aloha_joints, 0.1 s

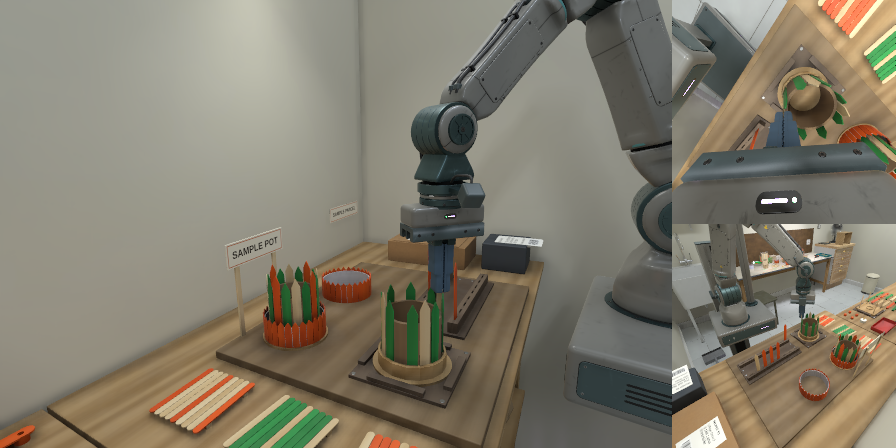R joints -6 16 44 123 -15 46 -81, 334 277 147, 0 1 -100, 62 78 0, 1. Torso joints 480. Camera 110 801 363, 61 -76 -21, -78 -62 -4
[-0.106, 0.283, 0.775, 2.154, -0.270, 0.798, -1.422, 0.01, 0.480]

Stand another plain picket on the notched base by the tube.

[-0.120, 0.300, 0.763, 2.165, -0.291, 0.773, -1.401, 0.00, 0.480]
